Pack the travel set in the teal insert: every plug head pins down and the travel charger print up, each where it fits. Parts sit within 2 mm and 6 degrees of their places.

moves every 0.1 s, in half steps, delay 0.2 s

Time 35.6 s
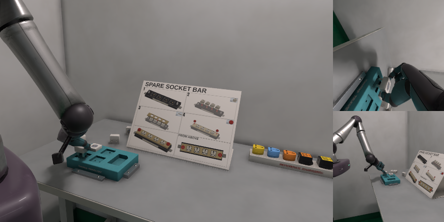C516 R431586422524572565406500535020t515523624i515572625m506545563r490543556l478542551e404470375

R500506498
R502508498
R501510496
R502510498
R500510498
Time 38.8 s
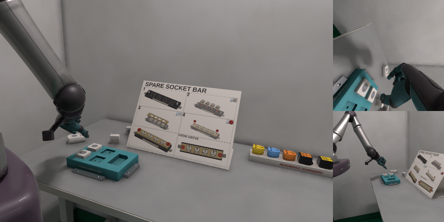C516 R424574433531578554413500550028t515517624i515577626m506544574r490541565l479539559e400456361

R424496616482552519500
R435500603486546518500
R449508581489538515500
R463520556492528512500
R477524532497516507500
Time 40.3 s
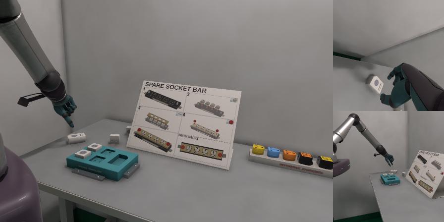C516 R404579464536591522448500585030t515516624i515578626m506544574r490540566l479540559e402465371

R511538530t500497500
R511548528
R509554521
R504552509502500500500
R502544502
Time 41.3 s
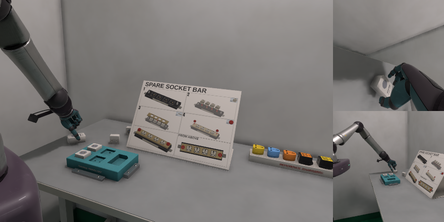C516 R406595470536591522448500585039t515510624i515584626m506544574r490540566l479540559e399480379

hold
hold
hold
Rt500507500i500494500
Rt500513500i500488500
Ri500488500
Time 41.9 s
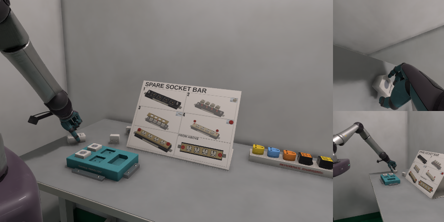C516 R406597470536591522448500585037t515511624i515582626m506544574r490540566l479540559e398481380

Rt501509499i501491499m500500499
Rt502522494i503478494m500500497r500500498l500500498
Rt503537487i505465487r500500497
R500496498t503538486i505464486m500500497r500500497l501500497
R500484498i504463486m500500497r500500497
R502466498t504534488i504466487m500500497r500500497l501501498
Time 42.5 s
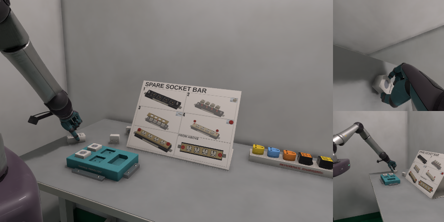C516 R406596470536591522448500585022t515521624i517573625m506544571r490540563l479540557e398481380

R505438495500504500500t503530491i505470491m500500497r500500497l500500498
R509416488500512500500t503524493i499475492m500500497r500500497l500500498
R521408477500530500500t507524494i494474492m500500497l500500498
R535416465500548500500t507523494i499476493m500500497r500501498l500501498
R544444457500560500500t504520495i501480495m500500497r500501498l500501498
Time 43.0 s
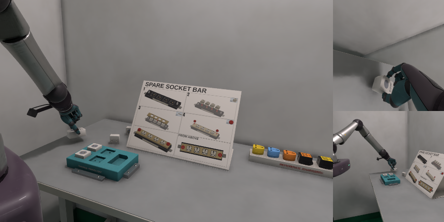C516 R407585469537591521452499587022t514521624i517574625m506544567r490540559l479540554e401471374

R549468456500564498500t502518496i501483496m500501498
R551488455500566498500t500517497i502484497m500501498r499501499l500501499e438516471
R553494455500566498500l500501499e450522481
R553496455500566500500t500519496i503483496r499501499e458522487
R553498455500566500500t499518496r500502499e466524494
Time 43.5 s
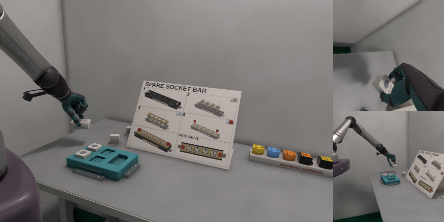C516 R417576460542591502495500600024t518520624i514573625m506545563r490541557l478541551e388470365

R553498455500566498500e475524500
R553500455500566498500
R553498455500566498500t500519496i502481496
R555498453500566500500t500520495
R555498453500566500500
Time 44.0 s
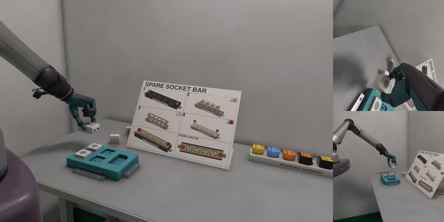C516 R429576450538591482544500590024t516520625i515574625m506545562r490543556l478542551e383474365

R557498454500566500500t501519495
R557498454498566498500
R555498455498566500500
R557498452500566500500
R557498452500566500500t501520495i503479495
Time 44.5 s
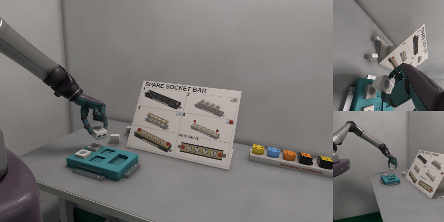C516 R441576439524591465583500556023t516521624i515574625m506545562r490543556l478542551e385478370

R556496450500566500500
R556498450500566500500
R556498450500564500500t501521495i502478494
R555500453498564500500t501522495i502477494
R551504455498558500500
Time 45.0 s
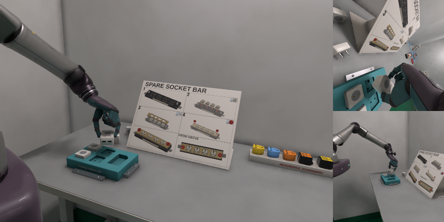C516 R453576429504591458600500509023t515521624i516574626m506545562r490543556l478542551e393481377

R544510461500550500500
R534518468500540500500
R523522476500528500500
R513524485500516500500t501521495i502479495
R506524492
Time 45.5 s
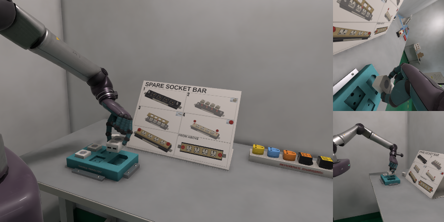C516 R462579420487591460595500469023t515521624i515574625m506545562r490543556l478542551e402485383

R503520495
R502516498
R502512498
R500510498
R500506498t501520495i503480495
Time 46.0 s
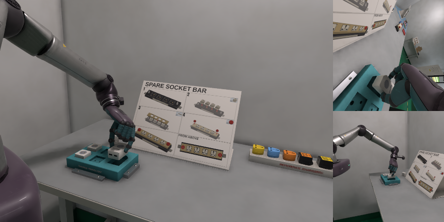C516 R464584419486591460594500465023t515521624i515574625m506545562r490543556l478542551e403488385

R500504498
hold
hold
Rt501522494i502478494
hold
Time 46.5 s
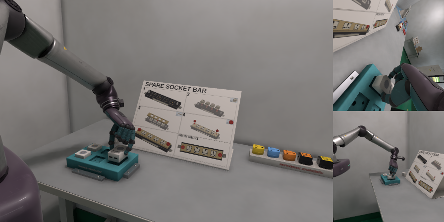C516 R463585420486591460594499465024t515521624i515574625m506545562r490543556l478542551e403489385

hold
R501500496500502500500
R501504494
R501508494498502500500
R501508496
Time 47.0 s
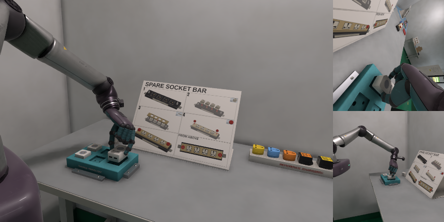C516 R463585419485591460593499464023t515521624i514574625m506545562r490543556l478542551e403489385

R499508496t501521495i503479495
R499506496
R499506496
R502506498
R502506498
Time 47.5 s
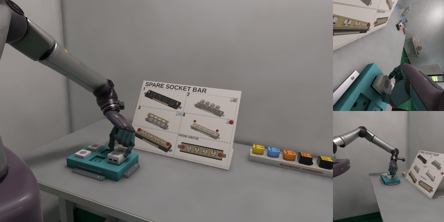C516 R463587419485590460593499464023t515521624i515574625m506545562r490543556l478542551e403490386

R502508498
R500508498
R500510498
R500508498
R499508496
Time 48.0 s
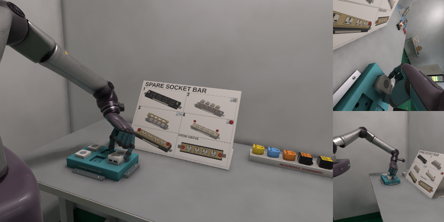C516 R463589419485590460593499464023t515521624i515574625m506545562r490543556l478542551e403492386

hold
hold
R502498498
hold
hold
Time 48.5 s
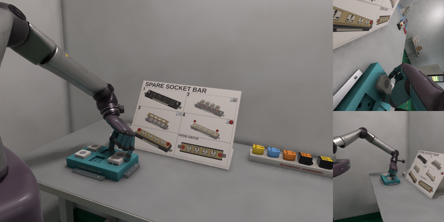C516 R463591419485590460593499464023t515521624i515574625m506545562r490543556l478542551e403492386

hold
Rt501516497i502484497
Rt500505499i500495499
Rt500499500i500501500
Rt500497500i500503500
Rt500496500i500504500
hold
Rt500497500m500499502r500499502l500499501
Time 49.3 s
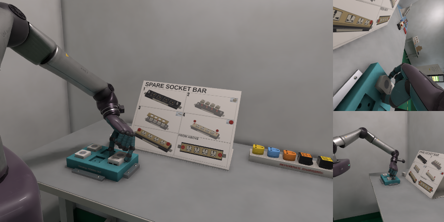C516 R463591419485590460593499464028t514518624i515576625m506545562r490543556l478542551e404492387

Rm500499507r500498504l500498504
R500496498m500499509r500497505l501497504
R500486498t501500500m500499507r500499506l501499505
R496470501500498500500m500500505
R484448512502490500500r500500504l500500503
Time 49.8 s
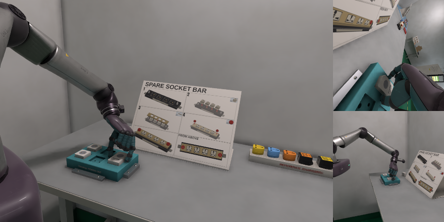C516 R463590419485590460593499464031t514515624i515579625m507543570r490540560l478539555e403492386

R469436528502478500500
R444448552500462500500m500500501r500500502l500500502
R425470568500450500500r500500501e452498478
R422490571500448502500e453510482
R434496560500454502500
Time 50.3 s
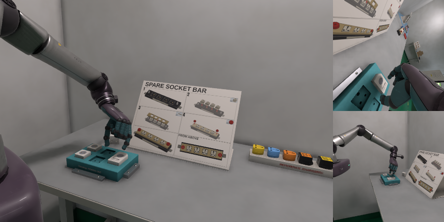C516 R457580425491591458598499479031t515515624i515579625m506543574r490540566l478539559e398487382

R454498541500468500500
R471498525502478500500
hold
R495498503
R500498498
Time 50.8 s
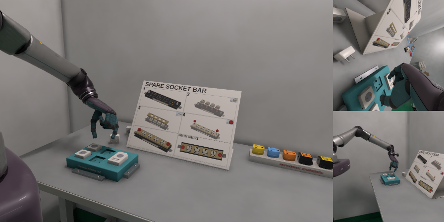C516 R445580437503591458600500507031t515515624i515579625m506543574r490540566l478539559e392488380

hold
hold
B503503500
B511510500
B523520500
B533529500
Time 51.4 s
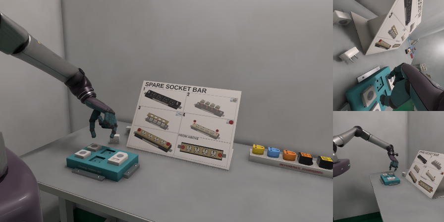C516 R445579438503591458600500508031t515515624i514579625m506543574r490540566l478539559e391488382

R503502503498500500500 B540535500
B542537500
B541535500
B535531500
R501496494 B526523500
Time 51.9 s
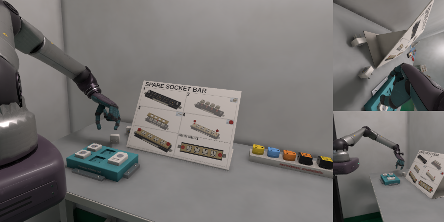C516 R444580464503590458600500508031t515515624i515579625m506543574r490540566l478539559e390488409

B515513500
hold
hold
hold
hold
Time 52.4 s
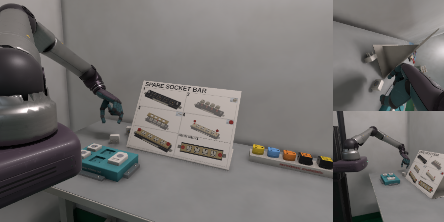C516 R443579477503591458600500508031t515515624i514579625m506543574r490540566l478539559e390488419

hold
hold
hold
R503502495496500499500t500497500i501503500
R505506495490500500500
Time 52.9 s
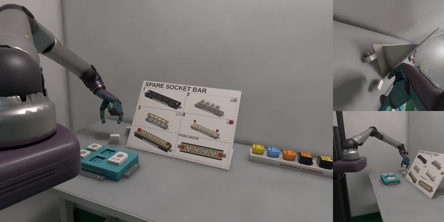C516 R443580476503591458600500508031t515515624i514579625m506543574r490540566l478539559e390488419

R510514491479500499500
R514518489471502498500i500501500
R515526486467502497500
R515532486467502497500
R515542484469500499500
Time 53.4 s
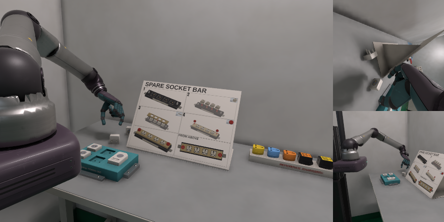C516 R445582475504584446600500507035t515512624i515582625m506543574r490540566l478539559e394496424

R513552487471500498500
R510552490
R505546495
R501534496
R499526496
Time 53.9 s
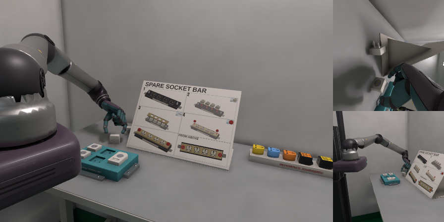C516 R448592472505571430600500507035t515512624i515582625m506543574r490540566l478539559e400510429

R500518498
R502512498
hold
hold
R500500498
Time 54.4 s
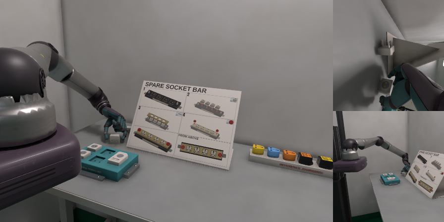C516 R448597472505571430600500507035t515512624i515582625m506543574r490540566l478539559e400513430

hold
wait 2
Rt500506500i500494500
Rt500512500i500488500
Rt500512500i500488500
Rt501510499i501491499m500500499r500500499l501500499
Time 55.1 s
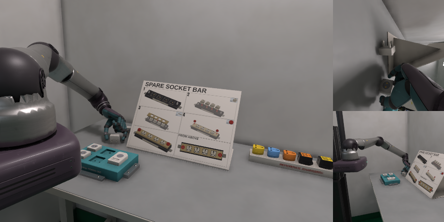C516 R448597472505571430600500507031t515515624i515579625m506543574r490540566l478539559e400513430

Rt502523494i503478494m500500497r500500497l501500498
Rt503536486i505465485l501500497
R499496496t504537485i505463484m500500497r500500497
R499484496t504537486m500500497r500500497l500500498
R499466496t504536487i504464486m500500497r500500497l500500498
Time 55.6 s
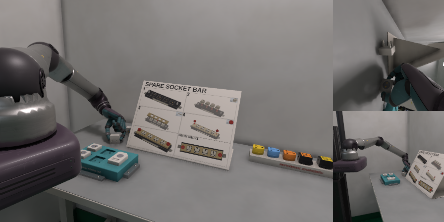C516 R448597472505571430600500507019t515523624i517571625m507543571r490540563l479539557e400513430

R501438494502496502500t504533488i503467487m500500497r500500497l500500498
R499416488506488501500t504529490i504471490m500500497r500500497l500501498
R497408478515472503500t503525493i501476493m500500497l500501498
R494414464524458505500t505524493i496476492m500500497r500501498l500501498
R494438454530448507500t506523493l500501498
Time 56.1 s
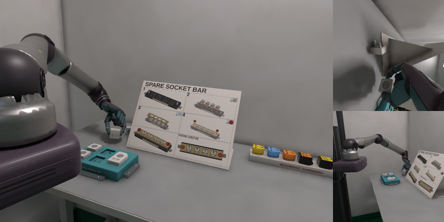C516 R448586471508573432599500511019t513523624i521571626m507544566r490540559l479540554e395499425

R495462450531444509500t504521494i502478494m500501498r500501498
R495482452531442511500t502519495i502480495r499501499l500501499
R497492451530444514500m500501499r499501499
R497496451529444518500t500520495i502479494r499502499
R497496451525444521500
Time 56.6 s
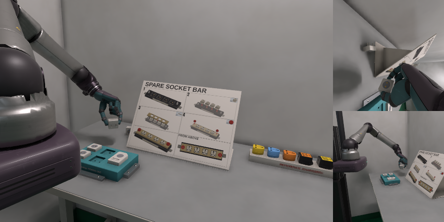C516 R447576463525587456587500549020t517523624i515572625m507544563r490541557l478542551e382473405

R498496453524442523500t500521495i503478494
R498498453522442526500t501522494
R499498453521444528500
R502498454519444529500
R502498456515444529500t501523494i504477494
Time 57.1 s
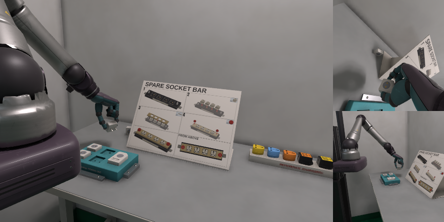C516 R447576454522596484558501582021t516522624i514571625m507545563r489543556l478542551e386458393

R503498458513444532500
R501496459512444534500
R501496461508444535500e646468510
R502496463506444534500e628486514
R504498462502444534500t501522495i503479494e608502522
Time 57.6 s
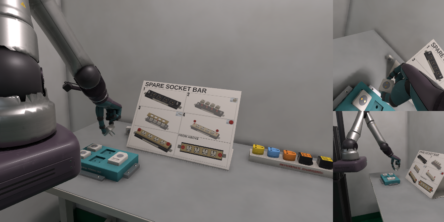C516 R447577445502600499518501598020t516522624i515571625m507545563r489543556l478542551e414446394

R504498462498442535500
R506500462494442534500
R506500462492442535500t501521494
R506502462487444534500t501520494i502480494
R506502462485444532500t501520495
